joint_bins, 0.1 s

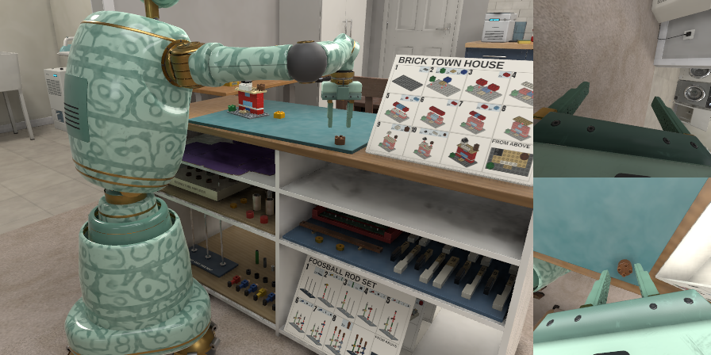R joints 120 74 -100 102 130 -111 18, 507 -424 853, -1 0 -100, 73 -69 0, 43. L joints -15 0 3 63 114 81 17, 18 392 361, -43 63 -64, -5 70 72, 110. Torso joints 161. Base. Camera -462 -1193 1148, 62 70 -36, 75 -66 -1

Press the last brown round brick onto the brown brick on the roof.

128 128 128 128 128 128 128 100 128 128 128 128 128 128 128 255 128 128 128 128
